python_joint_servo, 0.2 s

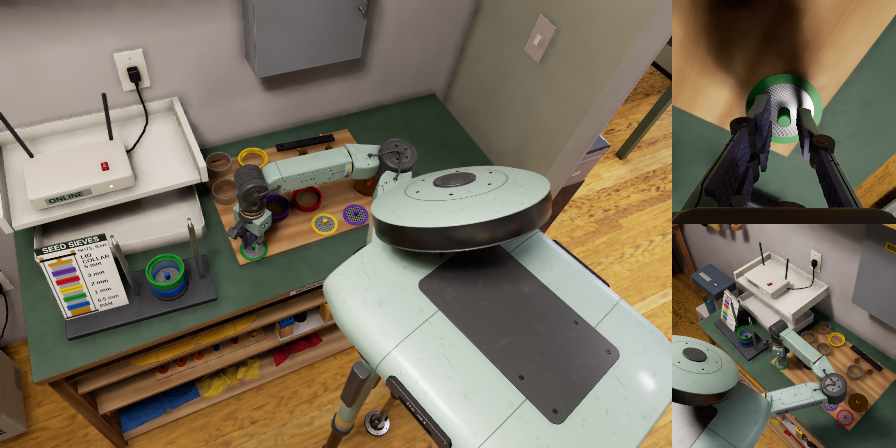R joints 56 96 -85 128 -82 90 -33, 599 58 839, 0 0 -100, -96 -27 0, 23. Torso joints 618. Base. Camera -50 462 1975, 40 -44 -80, -64 -76 11
arm.servo_j([0.970, 1.684, -1.484, 2.229, -1.425, 1.567, -0.579])
arm.gripper.move(0.023)
torso.move(0.618)
base.move(0.000, 0.000, 0.000)

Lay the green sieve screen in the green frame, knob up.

arm.gripper.move(0.007)
